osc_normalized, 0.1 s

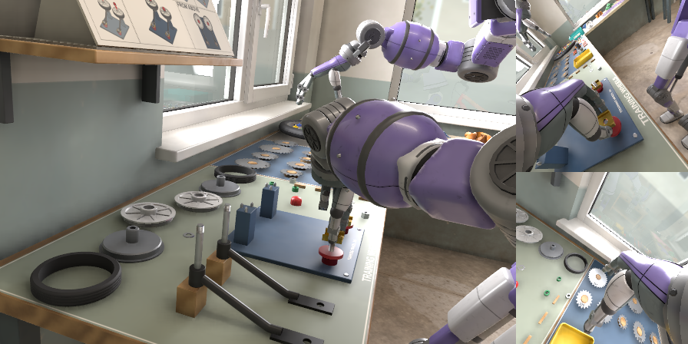R 439 -410 234, 0 0 -100, 100 0 0, 96, tips 15 -12 123, 21 106 124, 4 106 125, -13 107 122. L 295 72 69, 0 -2 -100, 0 100 -2, 29, tips 15 -23 124, 24 -67 126, 6 -67 126, -10 -43 55. Base. Camera 231 756 349, 29 -92 -27, -94 -33 10

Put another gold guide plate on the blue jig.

[0.000, 0.000, 0.000, 0.000, 0.000, 0.000, -1.00, 0.000, 0.000, 0.000, 0.000, 0.000, 0.000, 0.000, 0.000, 0.000, 0.000, 0.000, 0.000, 0.000, 0.000, -0.035, 0.000, 0.000, 0.000, 0.71, 0.000, 0.000, 0.000, 0.000, 0.000, 0.000, 0.000, 0.000, 0.000, 0.000, 0.000, 0.000, 0.000, 0.000, 0.000]
